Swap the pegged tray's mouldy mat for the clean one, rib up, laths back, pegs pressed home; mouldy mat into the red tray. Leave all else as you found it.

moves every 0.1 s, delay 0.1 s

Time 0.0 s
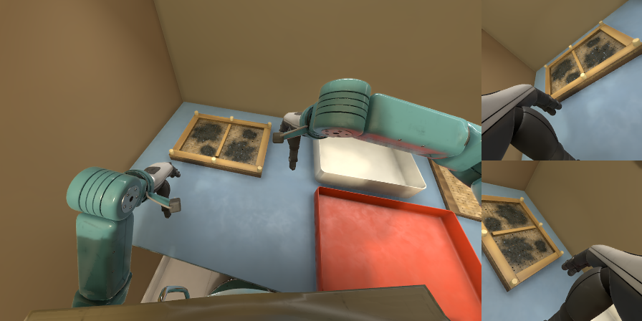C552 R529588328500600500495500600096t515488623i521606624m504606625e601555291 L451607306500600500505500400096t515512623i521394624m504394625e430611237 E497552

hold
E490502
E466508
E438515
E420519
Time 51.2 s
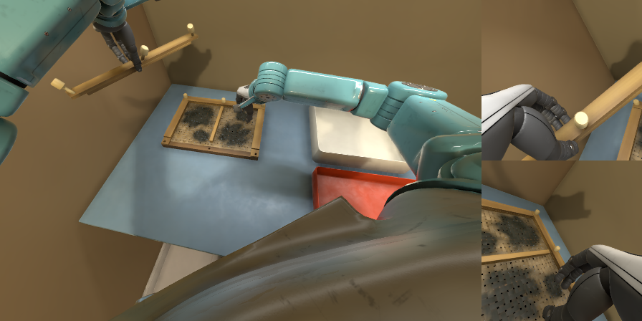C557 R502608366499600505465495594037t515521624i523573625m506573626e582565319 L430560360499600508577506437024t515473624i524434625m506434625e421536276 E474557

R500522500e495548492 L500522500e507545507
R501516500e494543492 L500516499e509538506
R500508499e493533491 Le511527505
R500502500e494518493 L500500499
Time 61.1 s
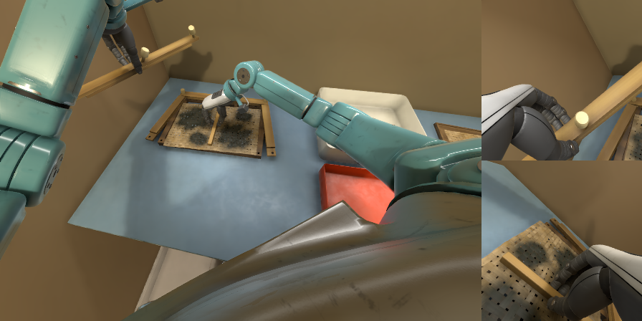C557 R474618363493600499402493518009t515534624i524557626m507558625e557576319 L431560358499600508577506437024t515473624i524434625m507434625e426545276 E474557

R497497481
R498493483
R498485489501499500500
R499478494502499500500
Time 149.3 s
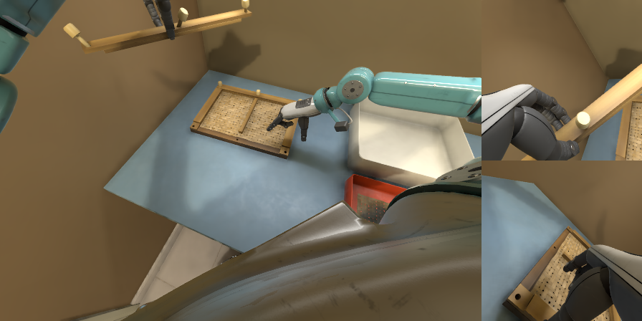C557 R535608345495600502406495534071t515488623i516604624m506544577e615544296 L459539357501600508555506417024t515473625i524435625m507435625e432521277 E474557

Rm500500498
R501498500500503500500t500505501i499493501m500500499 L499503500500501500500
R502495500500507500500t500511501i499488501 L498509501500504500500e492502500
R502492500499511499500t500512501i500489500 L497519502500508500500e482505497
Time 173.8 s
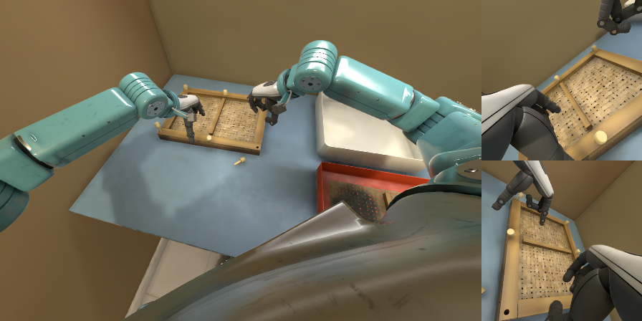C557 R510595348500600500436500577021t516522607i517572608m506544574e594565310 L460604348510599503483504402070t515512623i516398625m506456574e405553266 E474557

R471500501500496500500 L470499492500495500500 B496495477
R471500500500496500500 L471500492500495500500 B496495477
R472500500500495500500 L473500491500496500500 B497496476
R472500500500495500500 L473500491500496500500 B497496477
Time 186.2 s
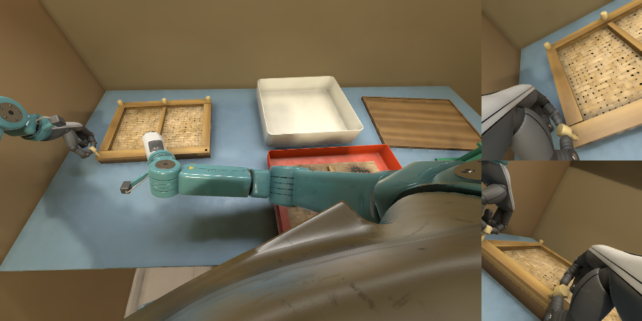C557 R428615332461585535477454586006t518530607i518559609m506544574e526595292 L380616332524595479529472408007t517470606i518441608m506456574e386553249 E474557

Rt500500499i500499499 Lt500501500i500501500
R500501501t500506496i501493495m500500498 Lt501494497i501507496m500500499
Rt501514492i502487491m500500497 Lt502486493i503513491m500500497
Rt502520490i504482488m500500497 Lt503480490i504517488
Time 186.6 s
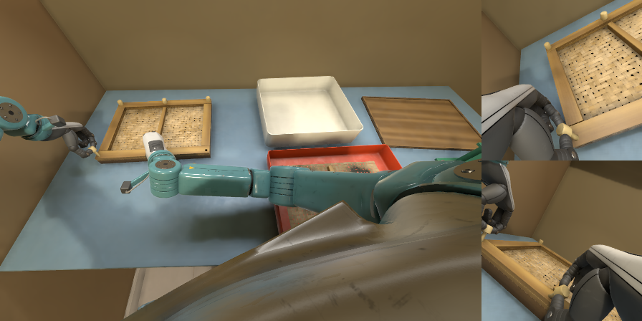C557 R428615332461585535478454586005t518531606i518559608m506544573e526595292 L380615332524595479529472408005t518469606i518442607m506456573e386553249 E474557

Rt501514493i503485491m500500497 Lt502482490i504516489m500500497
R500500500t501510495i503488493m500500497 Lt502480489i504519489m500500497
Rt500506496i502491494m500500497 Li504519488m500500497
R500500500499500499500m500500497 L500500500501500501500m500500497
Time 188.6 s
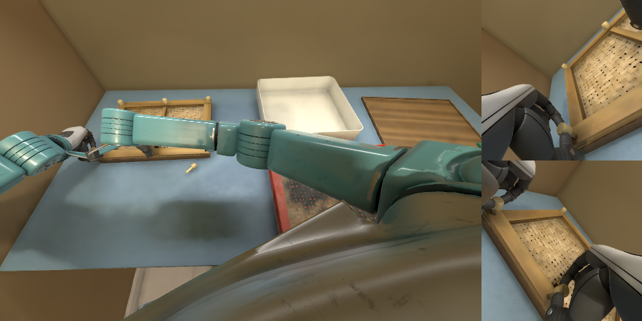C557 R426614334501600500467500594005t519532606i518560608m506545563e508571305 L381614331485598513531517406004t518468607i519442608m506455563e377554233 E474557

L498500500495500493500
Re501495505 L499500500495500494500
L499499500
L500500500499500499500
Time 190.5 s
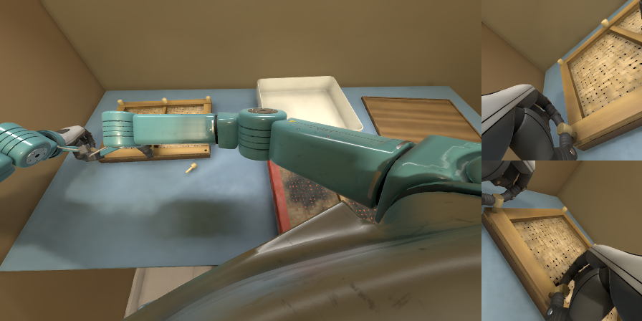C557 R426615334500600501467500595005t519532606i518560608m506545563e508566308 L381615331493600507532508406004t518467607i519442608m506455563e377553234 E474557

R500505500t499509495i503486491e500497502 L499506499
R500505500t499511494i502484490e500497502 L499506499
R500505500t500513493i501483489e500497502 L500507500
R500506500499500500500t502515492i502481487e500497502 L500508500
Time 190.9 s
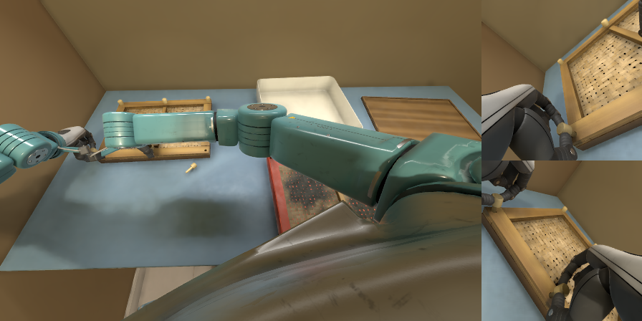C557 R426616334500600501467499595005t516533606i521560608m506545563e508564310 L380615331493600507532509406004t518467607i519441608m506455563e377553235 E474557

R499506500t503516491i502480486e500497501 L500508500
R500507500e499497501 L499507501
R500505500e499497501 L499505500
Re499497502 L500505500
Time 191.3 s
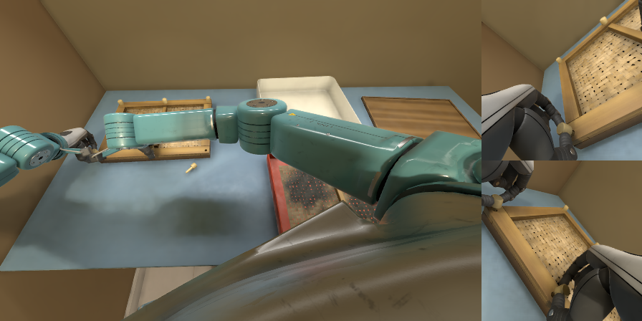C557 R426617334500600500467500595005t517532606i518560608m506545563e508563310 L380617331493600507532508406004t518467607i519442608m506455563e377554235 E474557

R499504500 L500506500
R499505500e499497501
R500505500e499497500 L500507500
hold
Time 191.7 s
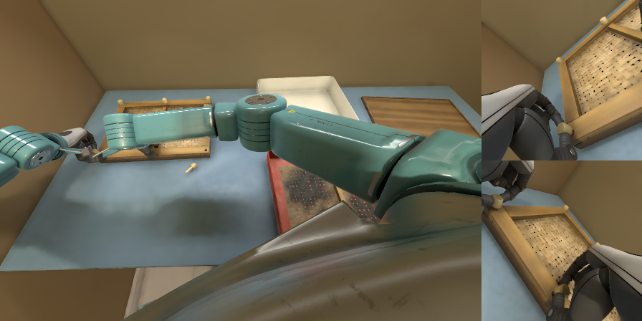C557 R426617334500600500467500595005t518532606i518560608m506545563e507561311 L380616331493600507532509406004t518467607i519441608m506455563e377554235 E474557

R500506501 L500508500
hold
R500507500 L499509500
hold
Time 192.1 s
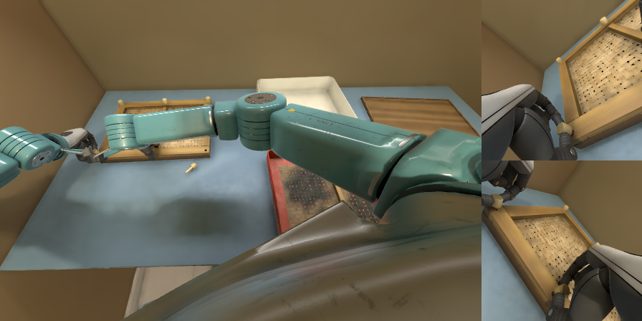C557 R426618334500600500467500595005t518532606i518560608m506545563e507561311 L380617331493600507532509406004t518467607i519441608m506455563e377554235 E474557

R500508500 L500510500
hold
R500508500 L500511500
R500509500
L500512499
R500510500
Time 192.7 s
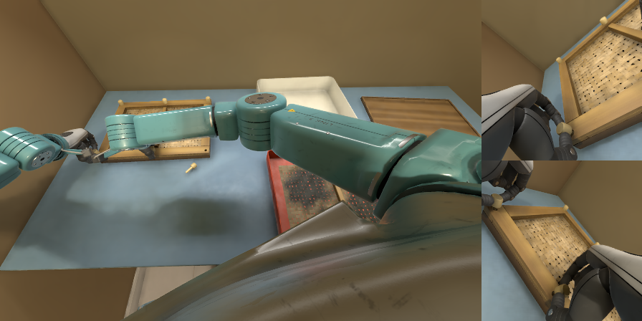C557 R426618334499600500467499595005t518532606i518560608m506545563e507561311 L380617331493599507532509406004t518467607i519441608m506455563e377554235 E474557

hold
R500510500 L499513500
R500511500
L500514499
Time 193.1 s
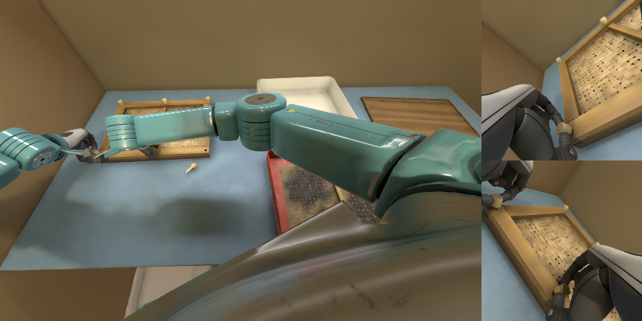C557 R426618334499600501467499595005t518532606i518560608m506545563e507561311 L380617331493599508532509406004t518467606i519441608m506455563e377555235 E474557

R500512500t502517490i504481488
hold
L500515500
R500512500
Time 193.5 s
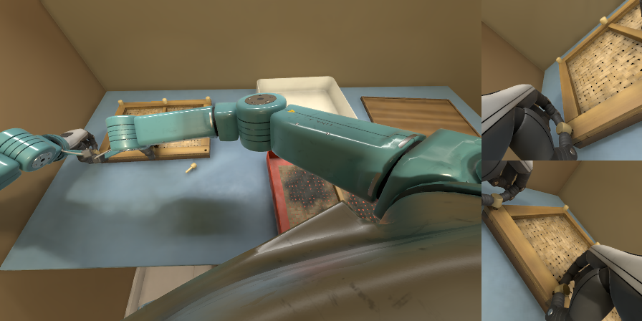C557 R426618334499600501467499595005t519533605i518560608m506545563e507562311 L380618331493599508532510406004t518467606i519441608m506455563e377555235 E474557

R500513500 L500516499
Lt503484492i504517490
Rt502516493i504482490 L503502501i502513493
Lt502487494i503514492
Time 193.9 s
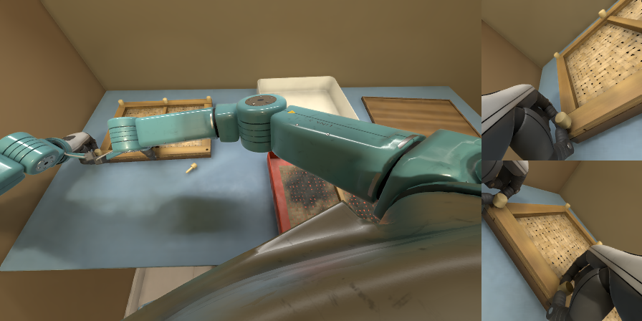C557 R426620334499600500467499595002t518534603i519558606m506545563e508562311 L380621330493600507532508406000t518459603i520449605m506455563e378556235 E474557

R500507500 Lt500501504i500500503m500501511
R500508500 L502504501t500499503
Lt500498502
L502506501
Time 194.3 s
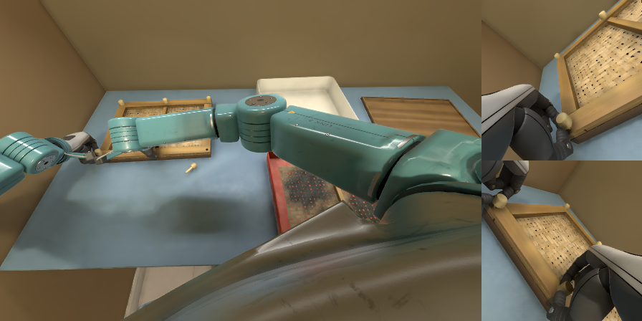C557 R426620334499600501467499595002t518535604i518559607m506545563e508562311 L380620330493600507532509406000t517459605i520449607m506457573e378556235 E474557

Lt502495497i501507496m500500499
Lt503488492i503513491m500500497
R500507499t501512495i503485493 L501505500t503485490i503516489m500500498
R500504500t500504499i501494498 L500502500t502493496i502508494
R500501500500500500500t500499500i500499500 L499499499500500500500t501508500i499492499m500500502
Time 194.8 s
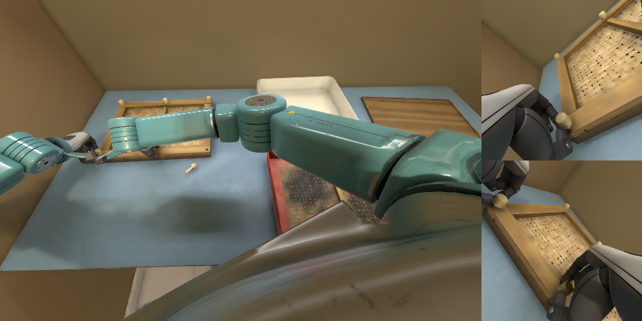C557 R426619334499600500467499595002t518535604i518559607m506545563e508562311 L380620330493600507532509406000t517458605i519449607m506456571e378556235 E474557

R500501500t500498500i500500499 L498497499t500517501i498482500
Rt500498500i500501499 L498495500t499518503i497481501m500500502
Rt500498500i500501499 L497493500t499513503i498486502
Rt499494500i499506500m500500502 L497492500t500506501i499494501
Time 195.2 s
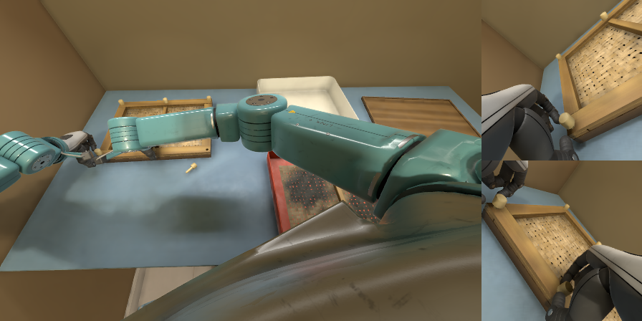C557 R426619334499600501467499595006t518532604i518561607m506545563e508562311 L379618330493600507532509406018t516476607i517430607m506456574e377555233 E474557

Rt499488501i499512500m500499506 L497489500
R500500500t499490502m500498507 L497488500
R500495500t499495502i499505501m500499507 L498486500
R501488500m500500506 L500485500
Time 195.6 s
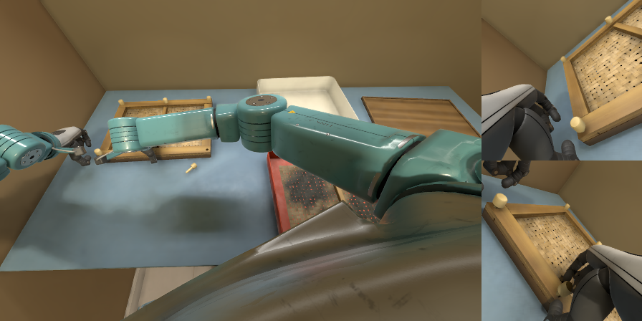C557 R426619334499600501467499595021t517521606i517572607m506543570e508562311 L378613330493600507532509406021t517478607i517428608m506456574e376552233 E474557

R504477501500499500500 L501485500
R510469503 L501487500500501501500
R523467506500497500500m500500501e524485523 L502492501499504501500
R535471508500496499500 L504499502497509501500
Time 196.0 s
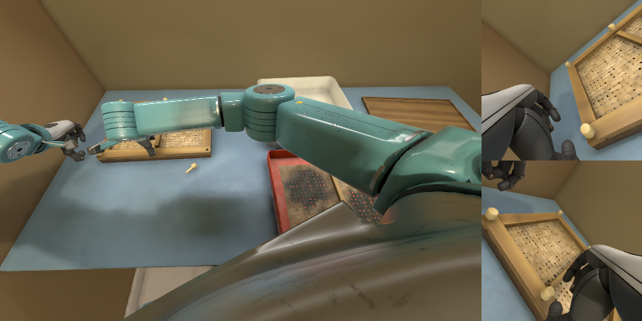C557 R433605335499600501464499593021t516521606i517572608m506543574e514557317 L379607330492600506528508404021t517478607i517428608m506456574e376550232 E474557

R542474510500495499500 L506503502496513502500
R544477510499495500500 L506503502496515503500
R545481510499495500500 L506503502496516503500
R546484511500495499500e549491515 L506503502496516502500e502494507
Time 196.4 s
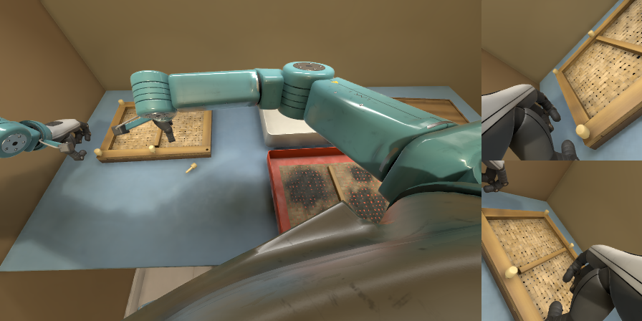C557 R450597339499600501458499591021t516521606i517572608m506543574e534554326 L381608330490599503509504400021t517478607i517428608m506456574e376549234 E474557

R548488511500494499500e551490511 L507503502496516502500
R549492511499494499500 L507503502496516503500
R549497512499494499500 L506503502496514502500
R548500512499495499500 L504503502496511502500
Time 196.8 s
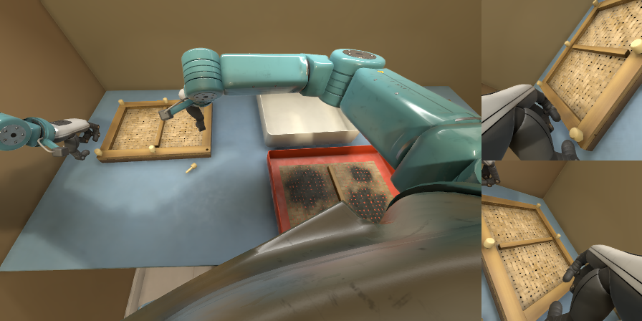C557 R470593344500600501451499587021t516521606i517572608m506543574e556551329 L384610331487599499486498401021t517478607i517428608m506456574e377547238 E474557

R544502510499495499500 L502501501498507501500
R538503508500496500500
R527503506500497500500
R516502504500498500500
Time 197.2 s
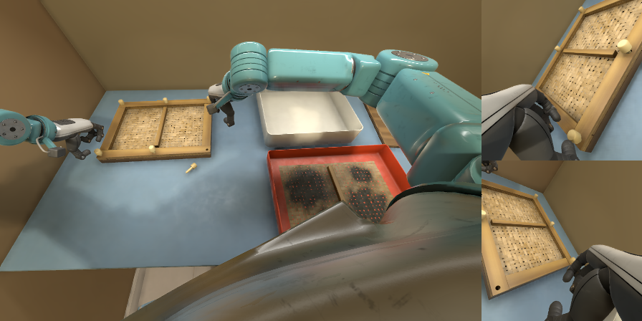C557 R486594347500600501445499584021t516521606i517572608m506543574e574550326 L384610331486599499480496402021t517478607i517428608m506456574e378547239 E474557

R507501502
hold
R500500500
hold
L500501500t500497500i500503500
L499503500500500496500t500495500i500505500
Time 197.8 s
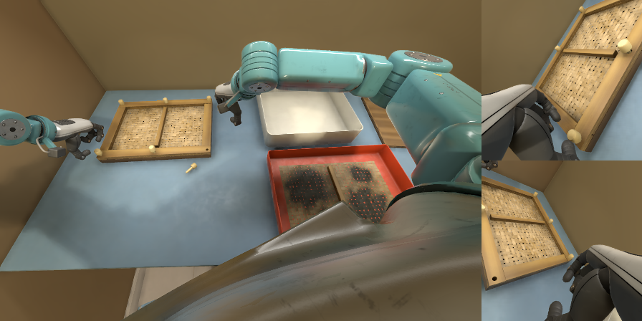C557 R488594348500600500445500583021t516521606i517572608m506543574e576550326 L384610331486599499480496402020t517478607i517428608m506456574e378547239 E474557

L498505500501500492500i501505500
L497510500501500491500i500505500
L497514499501500491500t500498500i500505500
L499514499i501505500
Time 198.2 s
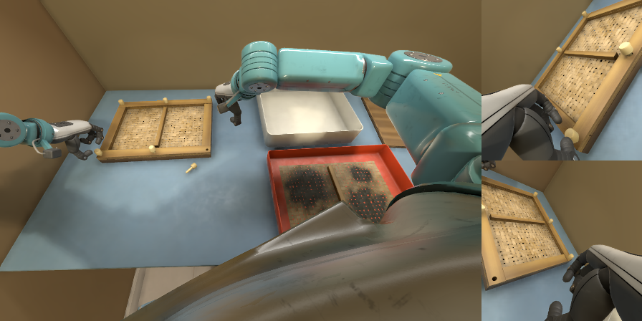C557 R488594348500600500445500583021t516521606i517572608m506543574e576550326 L384613331496600499480499402013t517473607i517434608m506456574e379551238 E474557

L499511500t501498500i501505500
Lt501497500i501505500
L500502500t500496500i500505500
Lt500496500i500505500
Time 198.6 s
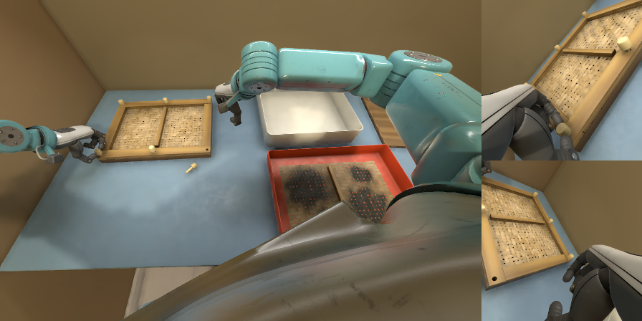C557 R488594348500600500445500583021t516521606i517572608m506543574e576550326 L383617331499600500480500402007t518470607i518440608m507456574e379553238 E474557

Lt500499499i500501499
Lt501494496i502507495m500500499
Lt502486492i503514491m500500497
Lt502481489i504518488
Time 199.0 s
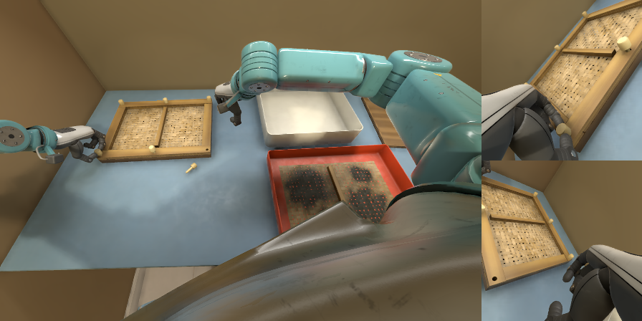C557 R488594348500600500445500583021t516521606i517572608m506543574e576550326 L383617331499600500480500402005t518468606i519441608m507456573e379553238 E474557

Lm500500497
Lt502480489i504520487m500500497
Lm500500497
Lm500500497
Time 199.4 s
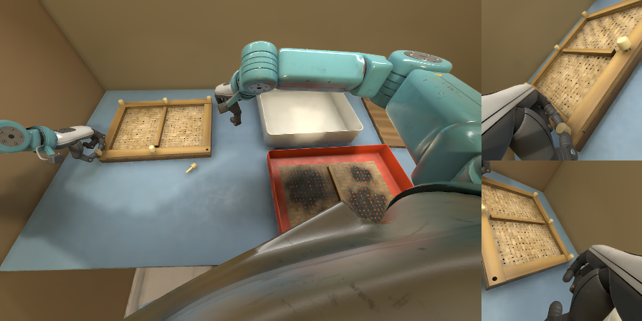C557 R488594348500600500445500583021t516521606i517572608m506543574e576550326 L383617331499600500480500402004t518468607i518441608m507456569e379553238 E474557

L499501500
L498501500m500500497
L497501500
L497501500m500500497
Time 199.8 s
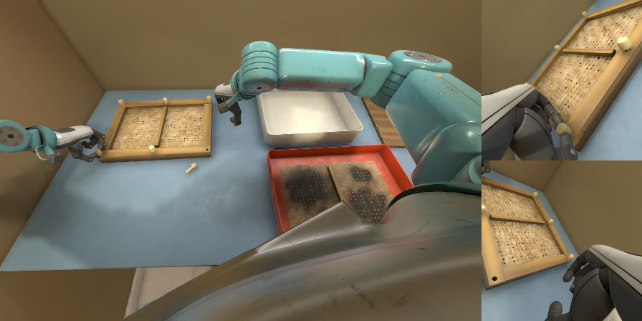C557 R488594348500600500445500583021t516521606i517572608m506543574e576550326 L383617331499600500480500402004t518468607i518441608m507456566e379553238 E474557

hold
hold
Lm500499499
L498502500
L498504500
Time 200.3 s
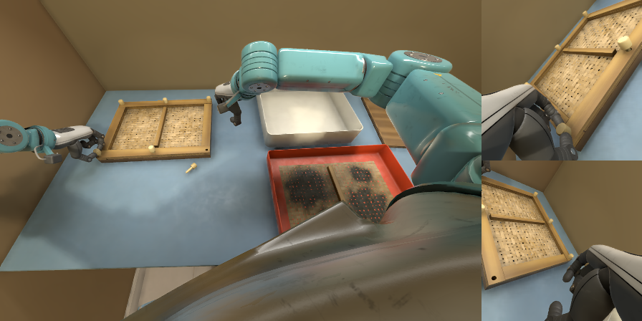C557 R488594348500600500445500583021t516521606i517572608m506543574e576550326 L383617331499600500480500402004t518468607i518441608m507455563e379553238 E474557

L498505499
L498506499
L498507499
L499508499
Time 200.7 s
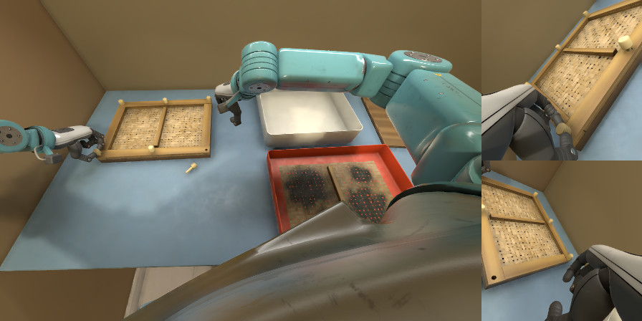C557 R488594348500600500445499583021t516521606i517572608m506543574e576550326 L382617332499600500480500402004t518468607i518441608m507455563e379553239 E474557

L499508499
L499509499
hold
L499510499
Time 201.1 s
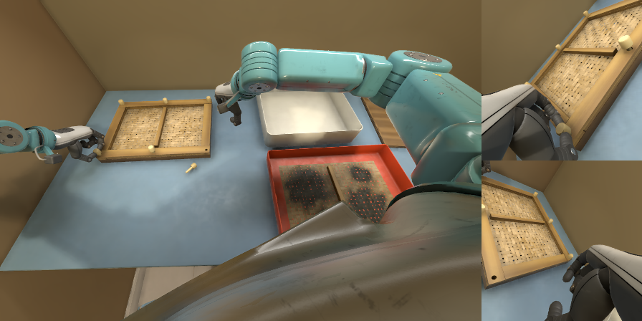C557 R488594348500600500445499583021t516521606i517572608m506543574e576550326 L382617332499600501480500402005t518468607i518441608m507455563e379554239 E474557

hold
L499511498
hold
L499512498
hold
L499513498
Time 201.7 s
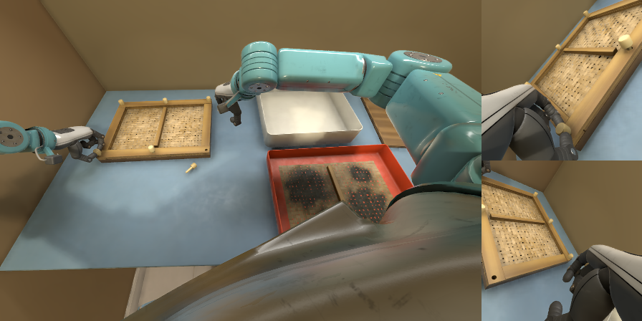C557 R488594348500600501445499583021t516521606i517572608m506543574e575550326 L382617332499600501480501402005t519468606i518441608m507455563e379554239 E474557

hold
L499514498
hold
L500514498499500499500
hold
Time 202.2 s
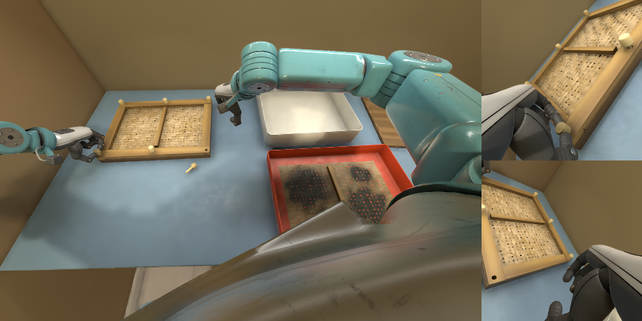C557 R488594348500600501445499583021t516521606i517572608m506543574e575550326 L382618332500600501480501402004t518468606i518441608m507455563e379554239 E474557

L500515497
hold
L500516497
hold
